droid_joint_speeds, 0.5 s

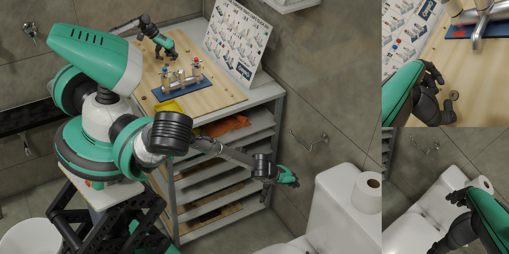R joints 25 146 -51 128 -7 13 129, 362 -468 931, 0 0 -100, 100 0 0, 96, tips 15 -12 123, 21 106 124, 4 106 125, -13 107 122, -28 104 102. L joints 90 59 -80 49 120 -71 -69, 607 446 874, 1 -1 -100, -61 79 -1, 18, tips 17 -24 106, 17 -70 108, 6 -43 75, -10 -40 66, -22 -39 60. Torso joints 201. Base. Camera -407 -1041 2045, 45 59 -67, 77 -63 -4

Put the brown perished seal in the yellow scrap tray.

[0.00, 0.00, 0.00, 0.00, 0.00, 0.00, 0.00, 0.00, 0.000, 0.000, 0.000, 0.000, 0.000, 0.000, 0.000, 0.000, 0.000, 0.000, 0.000, 0.000, 0.000, 0.000, 0.000, -0.01, 0.03, 0.00, 0.04, 0.00, 0.01, 0.01, 0.81, 0.000, 0.000, 0.000, 0.000, 0.000, 0.000, 0.000, 0.000, 0.000, 0.000, 0.000, 0.000, 0.000, 0.000, 0.000, 0.000, 0.000, 0.000, 0.000]
